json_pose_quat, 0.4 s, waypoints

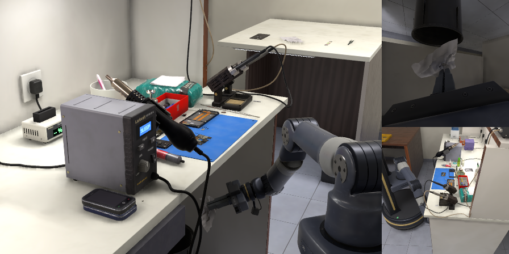R 190 -618 412, 91 -23 -36, 12 95 -30, 2. Camera 761 891 1314, -29 -89 -35, -95 31 0
{"arm": {"position": [0.190, -0.618, 0.412], "rotation": [0.544, -0.031, 0.823, -0.162], "gripper": 0.002}}

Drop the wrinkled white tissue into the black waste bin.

{"arm": {"position": [0.328, -0.697, 0.410], "rotation": [0.566, 0.136, 0.791, -0.187], "gripper": 0.005}}
